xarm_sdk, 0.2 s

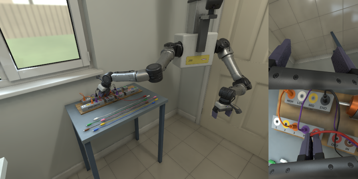R 170 -831 898, -25 -47 -84, -77 62 -12, 5. L 449 8 766, 0 0 -100, 0 -100 0, 94. Base. Camera 1133 -693 1371, -90 12 -43, 15 99 -5
right.set_servo_cartesian([170.4, -830.8, 897.6, -172.0, -31.4, -133.1])
right.set_gripper_position(44)
left.set_servo_cartesian([448.6, 8.4, 765.5, -180.0, 0.0, 0.0])
left.set_gripper_position(850)
base.move(0.0, 0.0, 0.0)

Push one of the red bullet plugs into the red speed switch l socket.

right.set_servo_cartesian([169.6, -830.8, 891.6, -173.7, -32.0, -132.2])
right.set_gripper_position(4)
left.set_servo_cartesian([448.5, 8.3, 765.5, -180.0, 0.0, 0.0])
base.move(-0.1, -0.1, 0.0)
